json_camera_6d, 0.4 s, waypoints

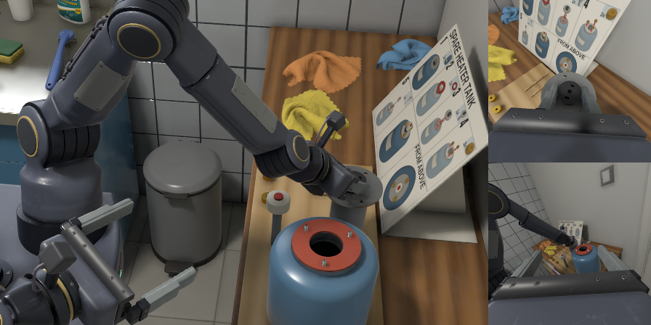R -108 95 799, 70 -35 63, 67 64 -38, 110. L 201 32 1239, 63 20 75, 55 56 -62, 45. Base. Camera 1773, 2 -75 -66
{"right": {"position": [-0.108, 0.095, 0.799], "rotation": [0.266, -0.687, -0.676, 0.668, 0.637, -0.385], "gripper": 0.110}, "left": {"position": [0.201, 0.032, 1.239], "rotation": [0.542, -0.804, -0.243, 0.554, 0.559, -0.616], "gripper": 0.045}, "base": [0.000, 0.000, 0.000]}

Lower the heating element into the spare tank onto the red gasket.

{"right": {"position": [-0.109, 0.095, 0.799], "rotation": [0.265, -0.688, -0.676, 0.668, 0.636, -0.386], "gripper": 0.110}, "left": {"position": [0.201, -0.076, 1.137], "rotation": [0.541, -0.802, -0.255, 0.541, 0.563, -0.624], "gripper": 0.036}, "base": [0.000, 0.000, 0.000]}
